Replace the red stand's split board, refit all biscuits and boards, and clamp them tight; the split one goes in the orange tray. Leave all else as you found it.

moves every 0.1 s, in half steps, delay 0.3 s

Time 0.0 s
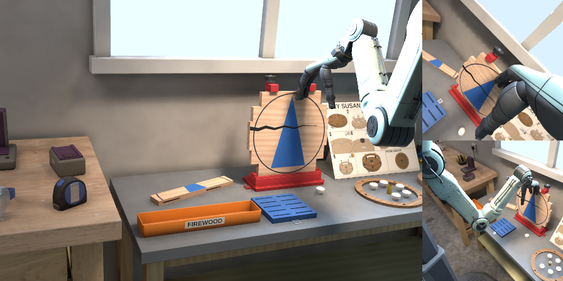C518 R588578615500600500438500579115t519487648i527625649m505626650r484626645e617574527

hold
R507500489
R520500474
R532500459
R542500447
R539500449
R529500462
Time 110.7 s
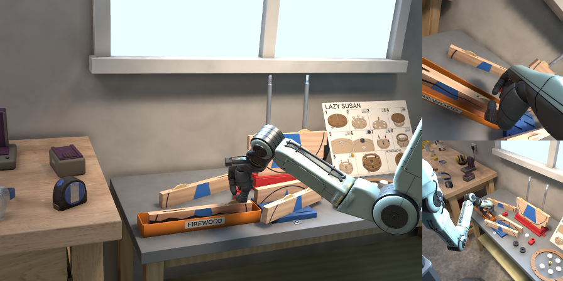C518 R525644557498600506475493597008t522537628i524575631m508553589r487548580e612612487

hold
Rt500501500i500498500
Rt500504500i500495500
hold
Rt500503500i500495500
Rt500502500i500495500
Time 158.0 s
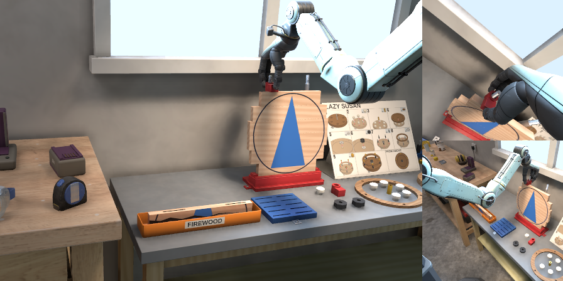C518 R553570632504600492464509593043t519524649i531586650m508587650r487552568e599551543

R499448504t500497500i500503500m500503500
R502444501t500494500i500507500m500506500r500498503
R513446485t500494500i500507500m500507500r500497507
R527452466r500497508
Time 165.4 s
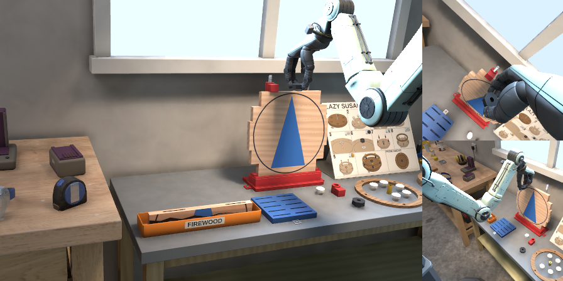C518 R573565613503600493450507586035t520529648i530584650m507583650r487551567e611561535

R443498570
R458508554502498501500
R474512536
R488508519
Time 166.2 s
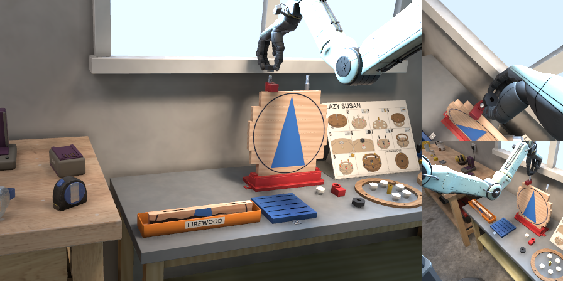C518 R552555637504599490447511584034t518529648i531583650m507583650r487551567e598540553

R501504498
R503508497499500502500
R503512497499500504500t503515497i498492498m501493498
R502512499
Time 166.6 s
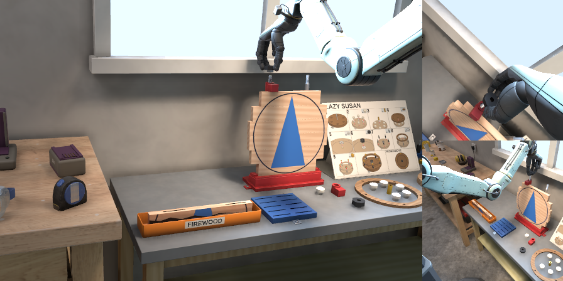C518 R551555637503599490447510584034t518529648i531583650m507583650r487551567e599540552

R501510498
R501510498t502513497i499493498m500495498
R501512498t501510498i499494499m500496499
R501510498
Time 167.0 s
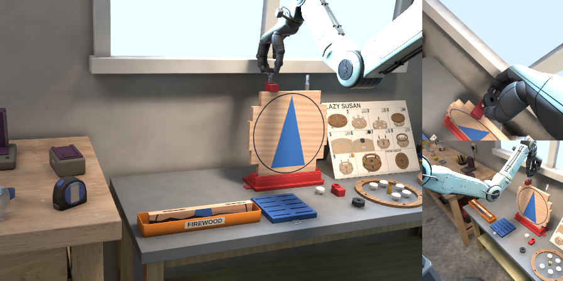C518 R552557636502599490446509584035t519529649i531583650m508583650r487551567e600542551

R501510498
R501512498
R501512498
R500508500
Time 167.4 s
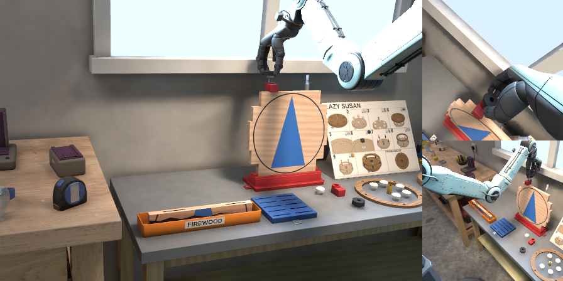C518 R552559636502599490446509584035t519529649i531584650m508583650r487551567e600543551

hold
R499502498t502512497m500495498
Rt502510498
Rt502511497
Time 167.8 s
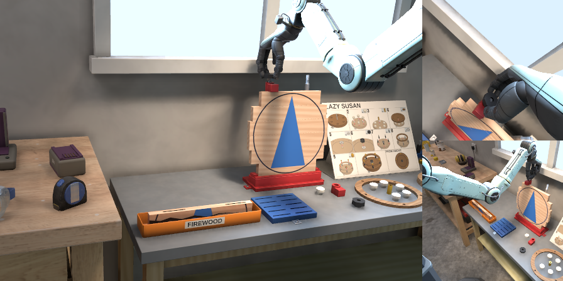C518 R552562636502599490446509584035t519529649i531584650m508583650r487551567e601544550

Rt501507499i499496499m500497499
R502500492501500498500t500501500i500499500m500499500
R511500493t500499500i500501500m500501500
R527502502499500498500
R543502505499500498500t500498500i499499500m500499500
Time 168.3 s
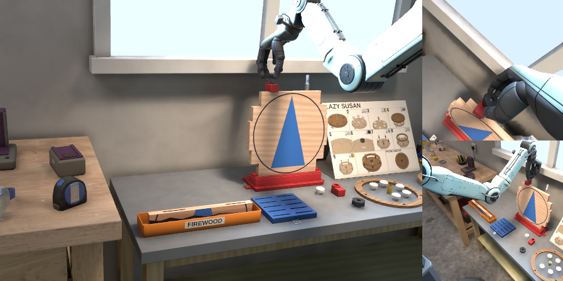C518 R552562636502599490446509584035t519529648i531584650m508583649r487551567e600545550

R551498497t500498500i499497499m500501500
R550496480t500495500i499497499m500504500
R539494460t500492500i499496498m500507500r500498505
R519492445m500506500r500499506
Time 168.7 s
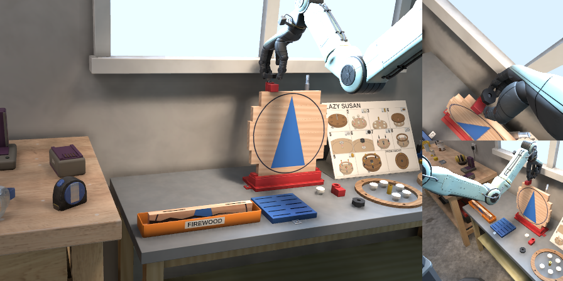C518 R555562636503599490446510584040t519529648i532590651m508585650r487551567e603545550

R493494441i501492499m500504500r500499508
R471496450r500499507
R455498461r500499506
R453504477i502503501r500499503
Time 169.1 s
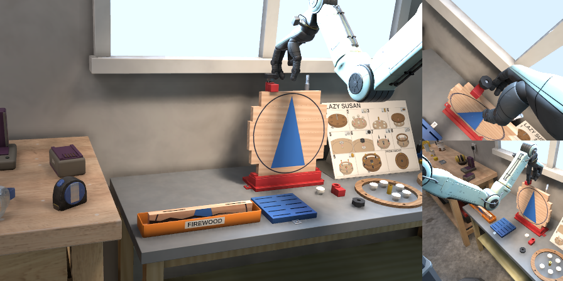C518 R565561631503599490448510585051t519522648i529595650m508590650r487550570e607551546

R450508487i501503501m502504501
R448512501i500503501m502510503
R450514520m502514503
R466516538m502516504
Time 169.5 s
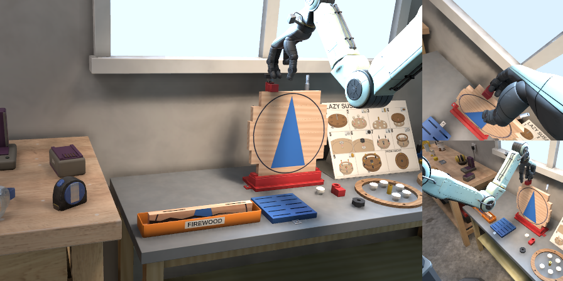C518 R559559621503600491448509585048t519520648i531590649m506584648r487549579e603553542

R489516551m501516504r500500501
R514508550m500509502
R534500538m499504500
R539498524m499495499
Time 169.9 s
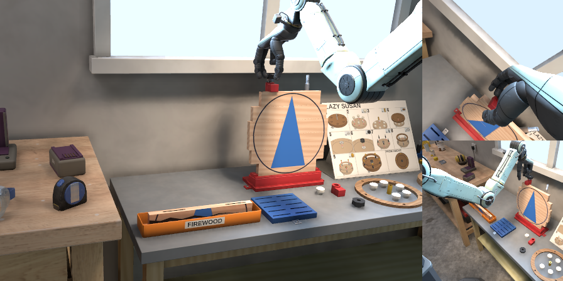C518 R549561623504600491446510584053t519520648i531593650m509593650r487548579e599550543

R537498522m499492498
R540500520i499496499m499493499
R546500508i498493499
R546498485i498491499
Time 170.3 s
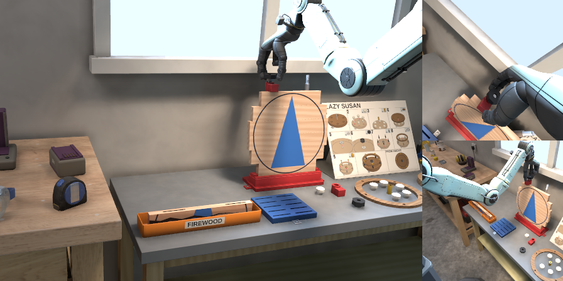C518 R554562632503599490446510584059t519520648i532596651m509600651r487548580e601547548

R536494463i499490499
R516494448i500488499
R489494447i501490499
R466498452
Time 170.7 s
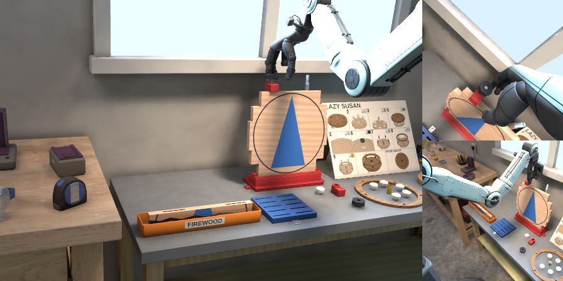C518 R563562634503599490447510584057t519520648i530599650m508593650r487548580e606548548

R457502464
R455504476i502504501
R448508484i501505501
R446512498i500505501m502510502
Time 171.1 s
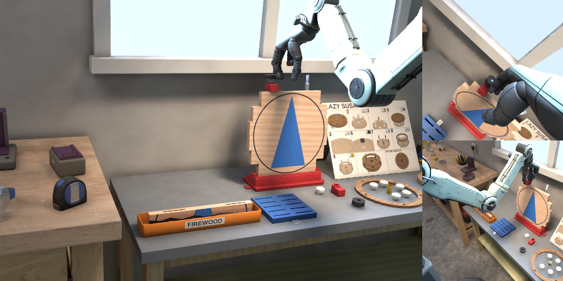C518 R563560624503600491447509585050t519520648i529585649m508592650r487548580e606553543

R448516520m502514503
R463518539i500502500m502516503
R489516551m501517504
R514508548m500509502
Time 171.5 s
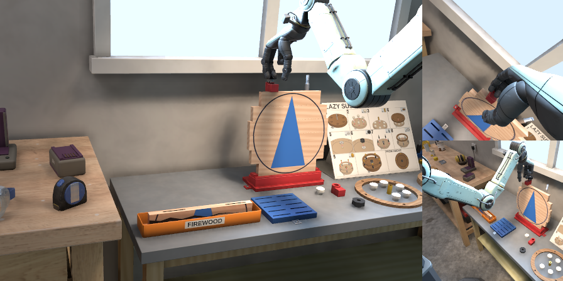C518 R554560620503600491447509584048t519520648i531591650m508583647r487548580e601553541

R533500537m499504501
R539498524m499496499
R535498521m499492498
R538502518m499493499
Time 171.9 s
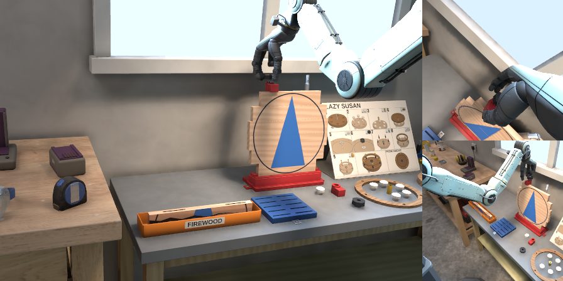C518 R550563630504599490446511584057t519520648i531592650m510600651r487548580e599548546

R546500506i498493500
R546498485i498492500
R536496463i498489500
R515494450i499488499
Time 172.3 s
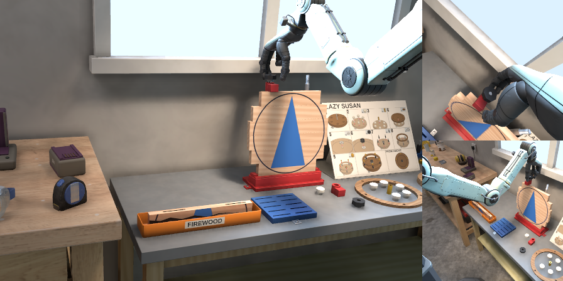C518 R557563635503599490446510584058t519520648i532599650m509594650r487548580e603547549

R488494448i501489499
R468498453
R457502462i502501500
R453504475i502505501
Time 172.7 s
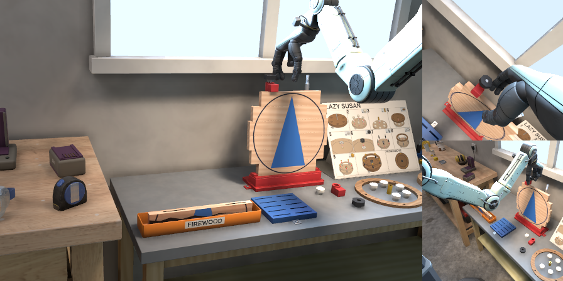C518 R566562630503600491448509585053t519520648i528591650m508593650r487548580e607551545

R448508484i501506501
R444512498i500505500m502510502
R447516517m502514503
R462518536i500502500m502516504
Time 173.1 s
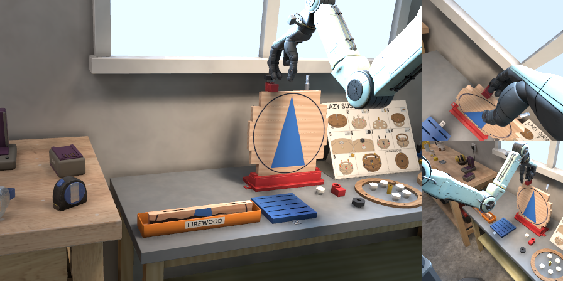C518 R560560622503600491448509585048t519520648i530586649m506587649r487548580e604554541

R489516551m501517504
R514508550m500510501
R533500537m499505500
R532498518m499497500
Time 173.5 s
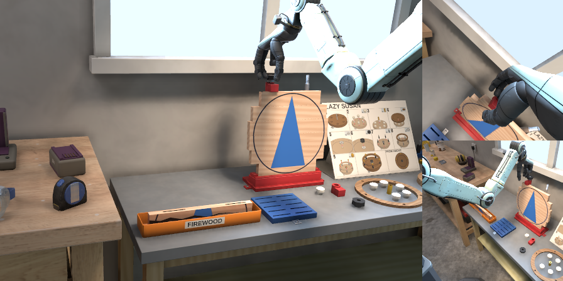C518 R549561622503600491446509584050t519520648i530592650m509587648r487548580e599550543

Rm499492499
Ri499496500m499492499
Ri499495500m499492499
Ri499495500
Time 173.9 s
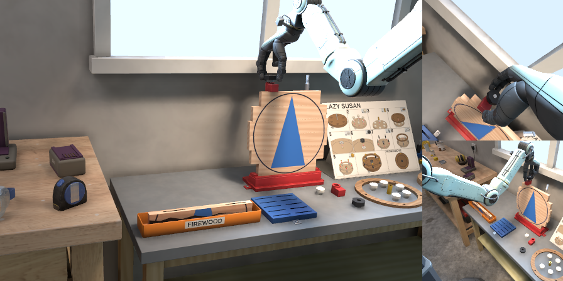C518 R554563632503599490446510584060t519520648i532596650m509601651r487548580e601547547

R510500501i499495499m500493498
R526502512i499494499m500493498
R540500514m500493498
R548498502i498492499m500497500
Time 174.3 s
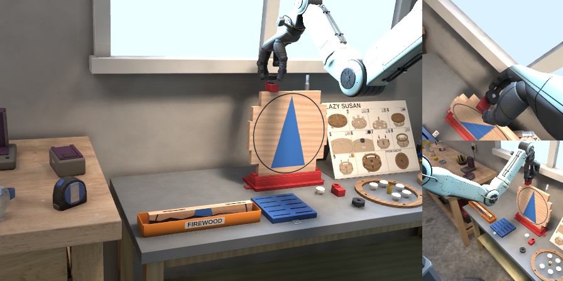C518 R554563633503599490446510584057t519520648i531595650m508596651r487548580e601547548

R546496480i498490499m500502501
R534494458i499488499m500503501
R511494445i500488499m500503501
R483496447i501491499
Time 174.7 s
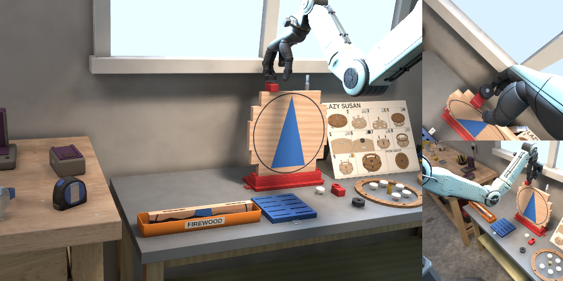C518 R560563635503599490447510584055t519520648i531598650m508589649r487548580e605547549

R463500455i502498500m500501500
R456502466i502503501
R453504475i502506501
R445510488i501506501
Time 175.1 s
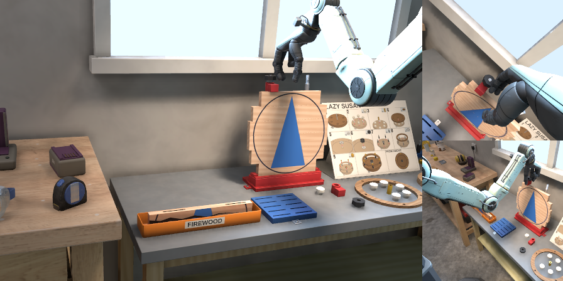C518 R565561626503600491447509585049t519520648i529584649m508592650r487548580e607553543

R442512505i500505501m502511503
R450516527m502515504
R470518543i500502500m502517504
R499516552m501517504
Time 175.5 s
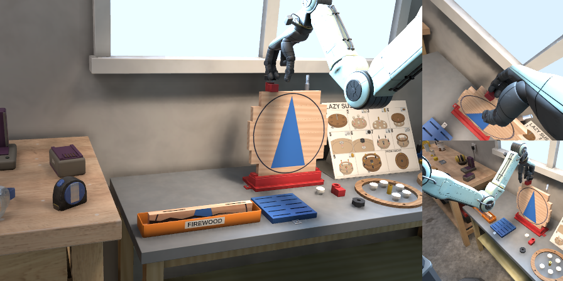C518 R556560621503600491448509585047t519520648i531589650m507582647r487548580e602553541

R523506549m500509501
R537500536m499502500
R539498522m499494499
R539498516m499492499
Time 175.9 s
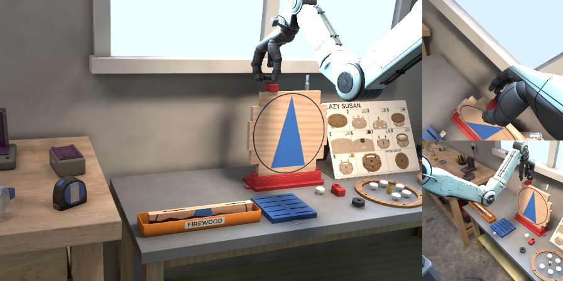C518 R549563628504599490446510584056t519520648i531593650m510598651r487548580e599549545

R539500516i498495499m499494499
R529502515i498492499
R511500512i498491500
R482500503i499495500
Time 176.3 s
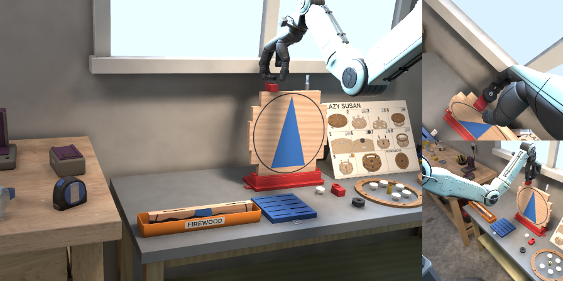C518 R557563634503599490446510584058t519520648i532599650m509595650r487548580e603547549

R462500495i500501500
R457502491
R463502491500492500500i501501500
R483498495501472502500
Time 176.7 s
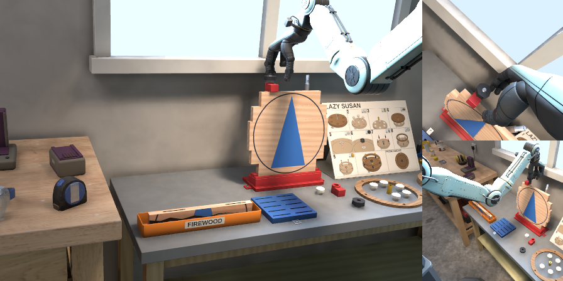C518 R559563637503599490447510584053t519520648i530590650m508593650r487548580e604546550

R496496499500454506500
R502500501498448506500
R502500501496456505500
R500500500499478504500
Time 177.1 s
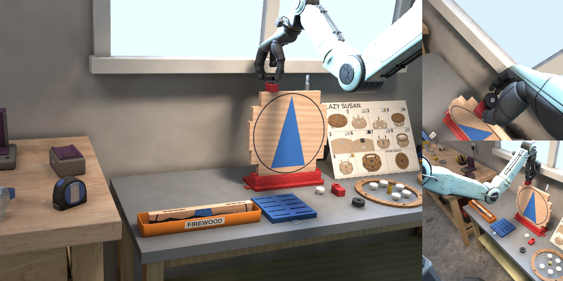C518 R552564635504599491439510578054t519520648i530592650m508593650r487548580e601544550

R500500500499494502500
hold
hold
R500500500499470504500t501502500i500497500m500497500
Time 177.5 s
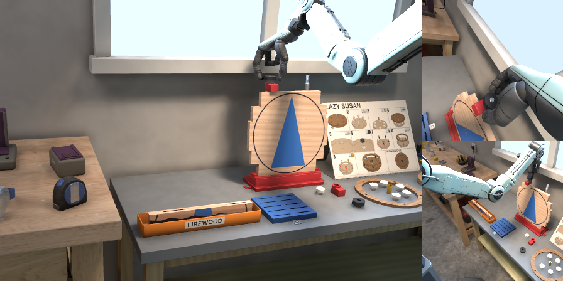C518 R552564636503599490418508557054t519520648i531593650m508593650r487548580e604540554

R500500500498438506500t501506500i500494500m500494500
R501498502498440506500t500509500i500491500m500491500
R501498502499468504500t500511500i500490500m500490500
R500498500499490502500t500509500i500495500m500495500
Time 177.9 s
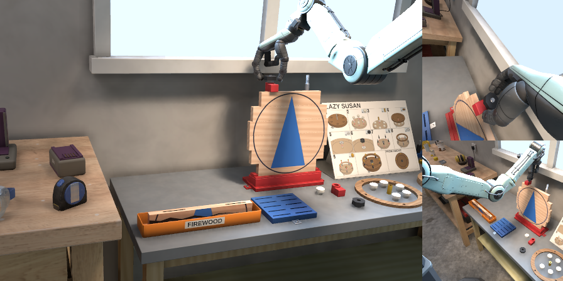C518 R552564635503599490416508553054t519520648i531592650m508593650r487548580e604539556

Rt500496500i500501500
Rt500505499i500496499m500497499r500500499
Rt501514497i499492498m500493497r500500496
Rt501517496i499491498m500492497
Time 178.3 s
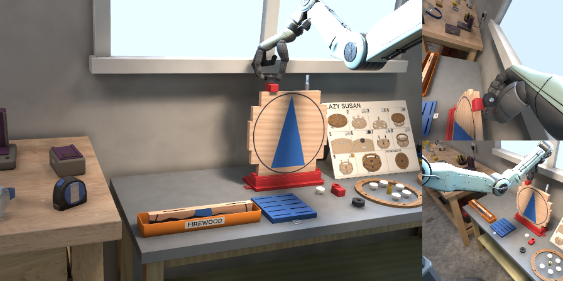C518 R552563636503599490402505521037t520528649i531584650m508583650r487548580e605531561

R500500500501512498500t501514497r500500496
R500500500501540496500t501515497i499491498m500492498r500500497
R500498500502562494500m499491497r500500497
R500498500502570492500t503516496r500500497
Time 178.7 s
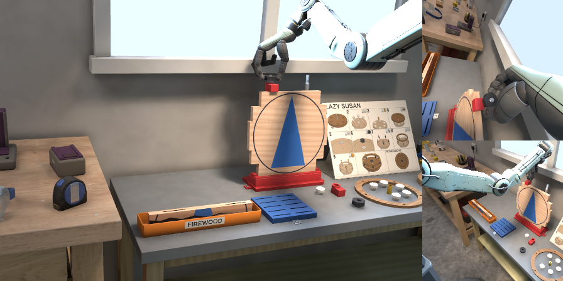C518 R552563636503599490402505521035t519528648i531583650m508583650r487548577e605531561

R500500500502572492500t505519496i498490498m500491497r500501497
R498500499504574493500t506521495i498489497m500491497r500501497
R499498498505574491500r500501497
R498500499503574490500r500501497
